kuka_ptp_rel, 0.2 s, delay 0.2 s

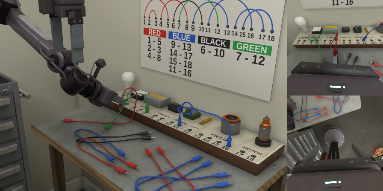R joints 162 25 -113 127 -55 57 -163, 304 -52 379, 0 0 -100, 0 -100 0, 110. L joints 94 54 -126 116 -19 -64 -54, 572 244 122, 83 20 -51, 17 -98 -10, 12. Torso joints 737. Base. Camera 106 -675 512, 49 80 -34, 85 -52 0

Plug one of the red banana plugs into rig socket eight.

R: PTP_REL {A1 0.02, A2 0.02, A3 0.06, A4 0.04, A5 0.00, A6 0.02, A7 0.06}
L: PTP_REL {A1 -1.59, A2 -5.63, A3 -0.45, A4 -8.43, A5 5.14, A6 2.13, A7 0.36}
L: GRIP(0.0)
